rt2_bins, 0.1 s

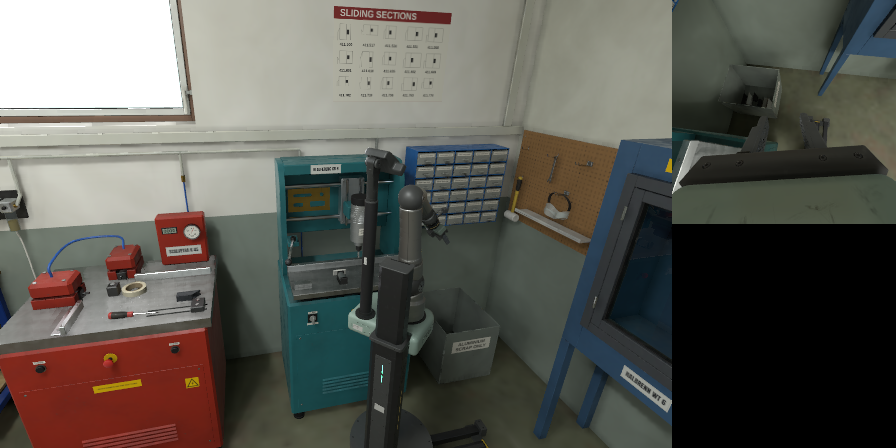R 444 -6 289, 54 -32 -78, -50 -86 1, 44. Base. Camera -1295 -473 1061, 78 50 -38, 54 -84 2

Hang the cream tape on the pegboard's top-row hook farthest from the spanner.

0 128 128 128 128 128 128 152 111 146 134
